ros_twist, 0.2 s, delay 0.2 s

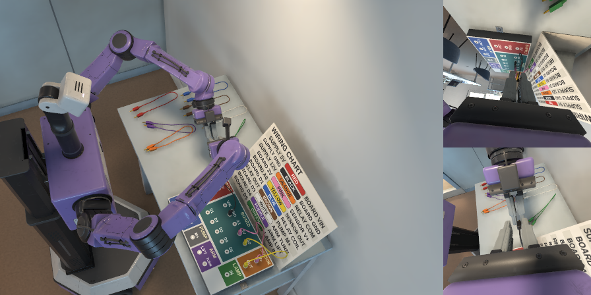R 511 -87 247, 0 71 -70, 100 0 0, 22. L 513 -48 194, 0 -71 -71, 100 0 0, 10. Base. Camera 206 -811 1454, 22 49 -84, 95 -32 6

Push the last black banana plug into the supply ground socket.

right_twist: {linear: {x: 0.003, y: 0.018, z: -0.087}, angular: {x: 0.00, y: 0.00, z: 0.00}}
right_gripper: {position: 0.022}
left_twist: {linear: {x: 0.000, y: 0.000, z: 0.000}, angular: {x: 0.00, y: 0.00, z: 0.00}}
left_gripper: {position: 0.000}
cmd_vel: {linear: {x: 0.000, y: 0.000}, angular: {z: 0.00}}
